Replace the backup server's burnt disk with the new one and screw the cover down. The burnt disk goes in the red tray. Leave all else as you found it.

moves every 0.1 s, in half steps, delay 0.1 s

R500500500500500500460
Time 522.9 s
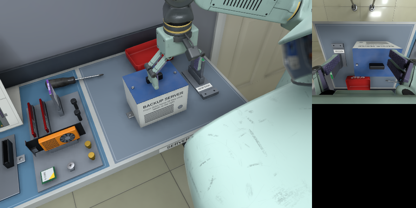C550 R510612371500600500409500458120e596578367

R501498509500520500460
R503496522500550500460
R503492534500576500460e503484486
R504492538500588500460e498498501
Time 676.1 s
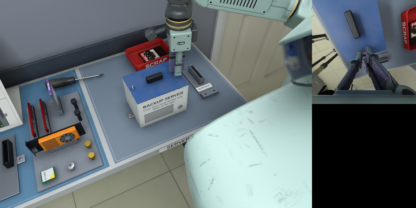C550 R512618385500600500490500599008e597575364

R499498503500458500500
R498498504498432501500
R498498504498412501500
R496500505500394500500e485556543
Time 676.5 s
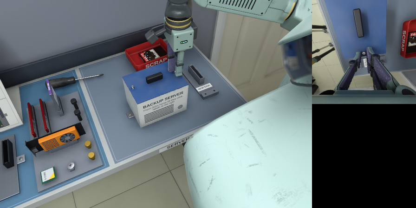C550 R511618386500600500449500586018e596583370

R496502505502382499500e487534528
R495502503500372500500e492508510
R494500502500372500500e496492498
R494500502500374500500e493500504
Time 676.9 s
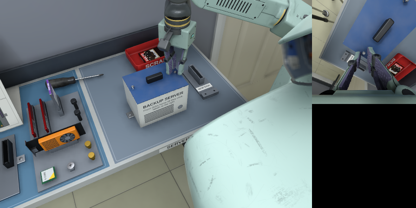C550 R510618386500600500404500528018e595587373

R493500500500372500500e493500504
R492500498500370500500e492494503
R495500496500374500500e497494499
R496500493500370500500e497494499
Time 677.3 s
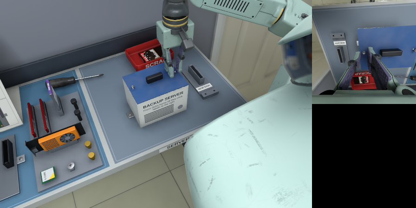C550 R509618386500600500425500434018e593586374

R496500493500372500500e498504504
R497500495500374500500e498504504
R498500494500374500500e502498499
R500500493500374500500e503498498
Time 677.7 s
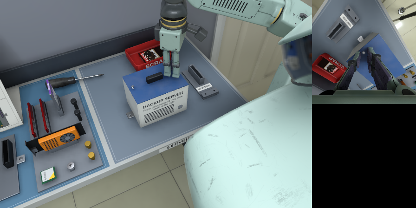C550 R508618385500600500506500400018e593586374

R503500493500374500500e503500498
R504500495500374500500e501506502
R506500494500372500500e506504498
R507500496500374500500e507500496
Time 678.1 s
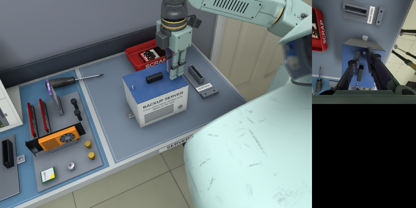C550 R509618384500600500582500443018e593587374

R506500498500374500500e506506498
R507500500500372500500e504508499
R507500500500372500500e504506499
R508500502500370500500e506504498
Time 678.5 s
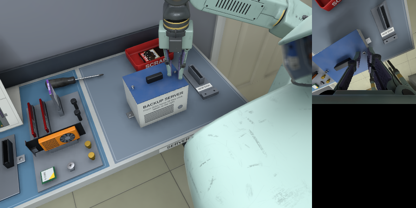C550 R510618383500600500596500528018e595588374

R505502504500372500500e502510503
R504502507500370500500e498518508
R503502505500380500500e490530518
R502502503500422500500
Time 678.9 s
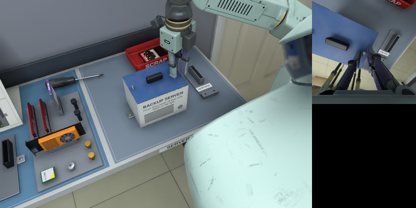C550 R511618384500600500548500588018e594592375

hold
hold
hold
R500502500500520500491
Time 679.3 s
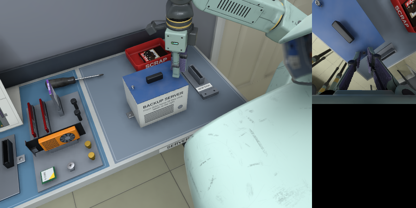C550 R511618384500600500527500596018e594594377

R499502498499542498491e507474486
R498502497499568498491
R497500495500586500486e512450468
R497500495500604500500e513438458
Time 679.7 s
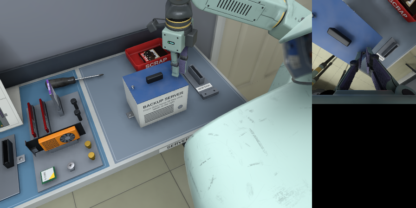C550 R511618384500600500564500577009e595587373

R495500496500620500500e510428450
R493500497500628500500e503446465
R493500497500628500500e498478487
R493500500500624500500e494504506
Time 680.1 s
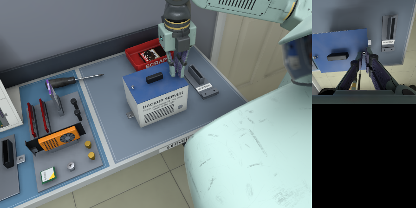C550 R510618383500600500599500512008e596576366

R493500500500624500500e493510512
R494500502500626500500e494506509
R493500504500628500500e496500505
R496500505500630500500e498500504
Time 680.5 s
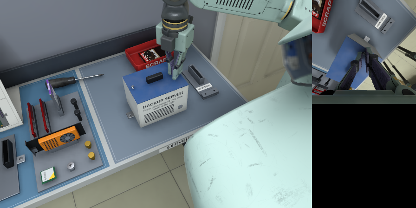C550 R509618384500600500563500422008e595577367

R496500505500628500500e498502504
R497500507500626500500e499506506
R499500506500626500500e499508506
R500500507500626500500e502500499
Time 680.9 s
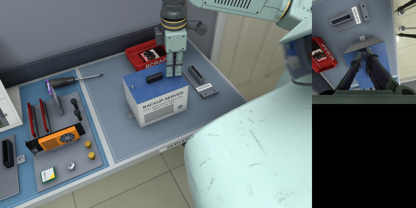C550 R508618385500600500479500402008e595578368

R502500506500628500500e502496496
R503500505500628500500e503500498
R505500504500628500500e504502499
R505500504500626500500e505502497
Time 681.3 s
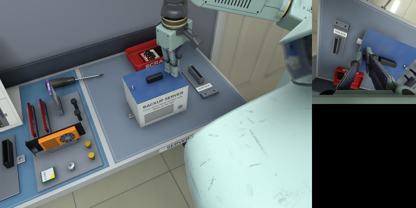C550 R509618386500600500411500455008e595578368

R506500501500628500500e505502497
R506500501500630500500e506494491
R506500498500630500500e506492491
R505500497500628500500e504494492
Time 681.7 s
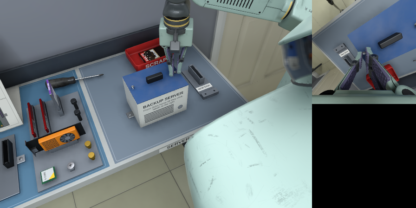C550 R511618386500600500410500543008e596577366

R505500497500628500500e504490488
R504500495500628500500e503484483
R503500493500620500500e503494493
R501500497500576500500e499502503
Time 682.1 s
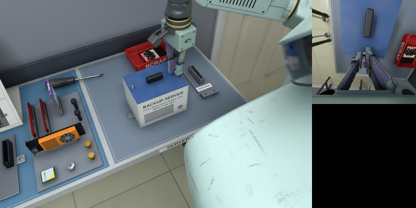C550 R511618385500600500466500594007e597575364

R501500497500532500500
R500500500
hold
R500500500500496500510
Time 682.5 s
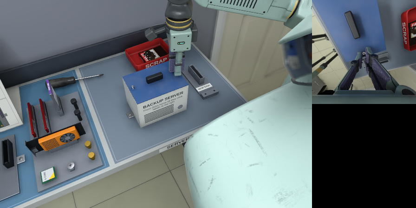C550 R511618385500600500489500599007e597576364

R501498502500480500500
R499498503500460500500
R498498504500434500500
R498500504500412500500
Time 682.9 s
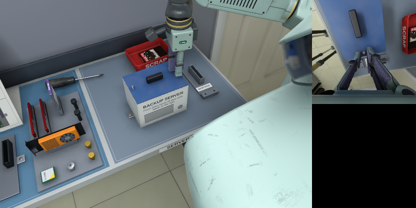C550 R511618385500600500471500596018e597580368

R496500505500394500500e486554540
R496500505500382500500e488530525
R495500503502374499500e493504507
R494500502502374499500e494494502
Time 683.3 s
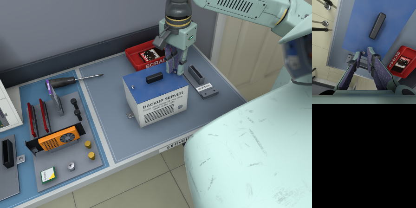C550 R511618386500600500412500548018e595587373

R493500500500374500500e494496502
R493500500500370500500e490502507
R494500499500374500500e495500503
R493500497500372500500e497494499
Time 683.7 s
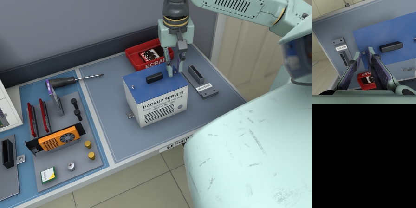C550 R509618386500600500407500462018e594587374

R494500494500370500500e497496499
R496500493500372500500e498500501
R498500494500372500500e498504504
R500500493500372500500e500500500
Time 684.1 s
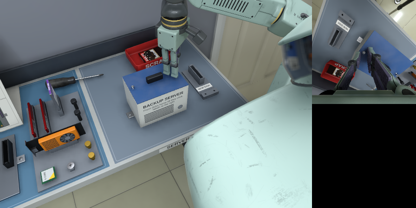C550 R508618385500600500472500404018e593586374

R500500493500372500500e502494496
R503500493500374500500e506494494
R504500495500374500500e503504501
R506500494500372500500e502510503
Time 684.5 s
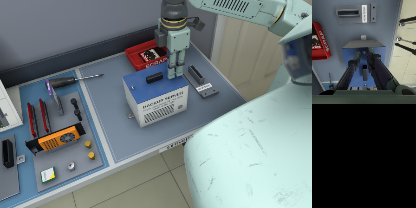C550 R509618384500600500567500426018e594586374

R505500497500372500500e503506501
R506500498500372500500e505500497
R507500500500372500500e506510501
R507500500500374500500e504510502
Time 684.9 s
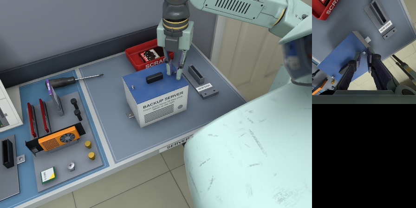C550 R510618383500600500600500496018e594588374

R507502503500374500500e505502497
R507502503500374500500e507496493
R505502504500374500500e498518508
R503502505500380500500e488540525
